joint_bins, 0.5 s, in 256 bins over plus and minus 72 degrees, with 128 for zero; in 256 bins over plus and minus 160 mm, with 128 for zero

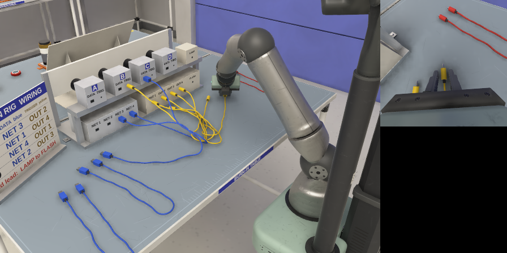R joints -19 32 -46 108 6 16 30, 586 -246 17, 38 -48 -79, -78 -63 0, 25. Torso joints 408. Base. Camera -270 861 752, 58 -60 -54, -73 -68 -2

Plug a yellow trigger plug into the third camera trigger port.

129 128 129 128 128 128 127 10 128 128 128 128
